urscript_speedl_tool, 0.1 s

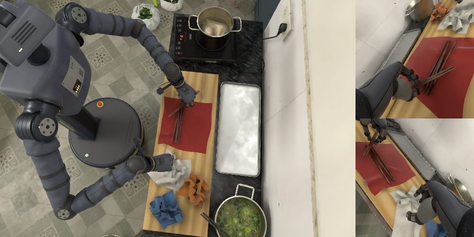R -53 1155 161, 0 100 0, 97 0 24, 28, tips 15 16 124, 15 77 125, 7 43 74, -10 41 66, -22 39 60. L 51 1199 468, 0 100 0, -75 0 66, 8, tips 15 -32 124, 24 -54 125, 6 -56 125, -10 -42 57, -22 -41 52. Base. Camera 2007, 1 95 31, 100 -1 0

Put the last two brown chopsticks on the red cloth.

speedl(in_tool([0.000, 0.000, 0.000, 0.00, 0.00, 0.00]), a=5) # right
rq_move(180) # right
set_thumb([0.000, 0.000, 0.000]) # right
set_index([0.000, 0.000, 0.000]) # right
set_middle([0.000, 0.000, 0.000]) # right
set_ring([0.000, 0.000, 0.000]) # right
set_little([0.000, 0.000, 0.000]) # right
speedl(in_tool([0.077, -0.028, -0.004, -0.01, 0.02, -0.50]), a=5) # left
rq_move(255) # left
set_thumb([0.000, 0.000, 0.000]) # left
set_index([0.000, 0.000, 0.000]) # left
set_middle([0.000, 0.000, 0.000]) # left
set_ring([0.000, 0.000, 0.000]) # left
set_little([0.000, 0.000, 0.000]) # left
set_base([0.000, 0.000, 0.00])
